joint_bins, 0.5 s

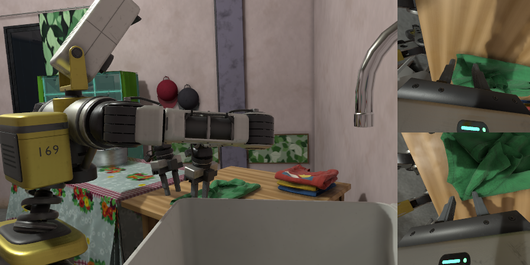R joints 82 38 -98 111 -100 69 -16, 403 -83 51, 6 19 -98, 100 -1 6, 40. L joints 68 33 -80 108 72 -82 -17, 403 55 51, 5 -20 -98, 100 -1 5, 40. Torso joints 307. Base. Camera -337 -827 400, 71 70 -12, 70 -71 -5

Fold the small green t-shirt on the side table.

119 128 123 125 118 121 128 92 120 127 123 124 119 136 126 92 128 128 128 128
